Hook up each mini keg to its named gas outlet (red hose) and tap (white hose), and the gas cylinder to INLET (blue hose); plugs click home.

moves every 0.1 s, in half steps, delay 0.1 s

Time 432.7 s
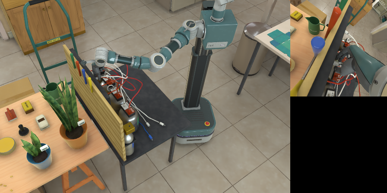C550 R433820547506597476457524587021t514529625i524564625m506564626r490540565l479539558e521790550

Rt501501500i500495500m500494500r500500501
Ri500495500
Ri500495500m500494500
Ri500495500m500494500
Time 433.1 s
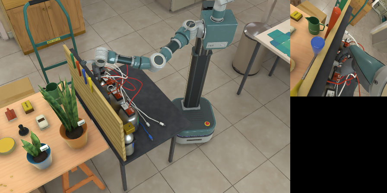C550 R433820547506597476457524587015t515529625i524560625m506559626r490540566l478539559e521790550

Ri500495500m500494500
Rm500495500
Rt501514497i498495498m499495497r500500499
Rt503526492i497491496m499491494r500500497l501501498
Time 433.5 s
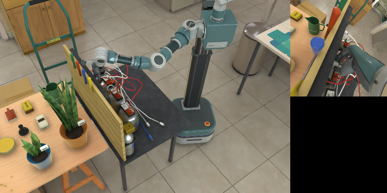C550 R433820547506597476457524587012t515528625i525556626m507553626r490540566l478539559e521790550

Rt504535486i496485493m498485491
Ri497484493r500500497l501501497
Rr500500497
Rr500500497l500500498
